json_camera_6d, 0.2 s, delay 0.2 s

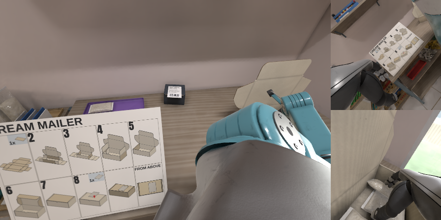R 531 42 647, 0 49 87, 98 -19 11, 77, tips 15 1 124, 21 92 125, 5 94 125. L -361 307 41, 1 67 74, 0 74 -67, 49, tips 15 -15 124, 21 -79 125, 4 -79 126. Base. Head -62 40. Camera 497, 0 -77 -64
{"right": {"position": [0.531, 0.042, 0.647], "rotation": [-0.219, -0.851, 0.478, 0.976, -0.188, 0.111], "gripper": 0.077, "thumb": [0.015, 0.001, 0.124], "index": [0.021, 0.092, 0.125], "middle": [0.005, 0.094, 0.125]}, "left": {"position": [-0.361, 0.307, 0.041], "rotation": [1.000, -0.004, -0.007, -0.002, 0.742, -0.670], "gripper": 0.049, "thumb": [0.015, -0.015, 0.124], "index": [0.021, -0.079, 0.125], "middle": [0.004, -0.079, 0.126]}, "base": [0.000, 0.000, 0.000], "head": [-1.082, 0.699]}

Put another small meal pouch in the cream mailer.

{"right": {"position": [0.533, 0.036, 0.645], "rotation": [-0.210, -0.838, 0.504, 0.977, -0.166, 0.133], "gripper": 0.073, "thumb": [0.015, 0.001, 0.124], "index": [0.021, 0.092, 0.125], "middle": [0.003, 0.086, 0.126]}, "left": {"position": [-0.361, 0.307, 0.041], "rotation": [1.000, -0.003, -0.007, -0.002, 0.742, -0.670], "gripper": 0.049, "thumb": [0.015, -0.015, 0.124], "index": [0.021, -0.079, 0.125], "middle": [0.004, -0.079, 0.126]}, "base": [0.000, 0.000, 0.000], "head": [-1.081, 0.699]}
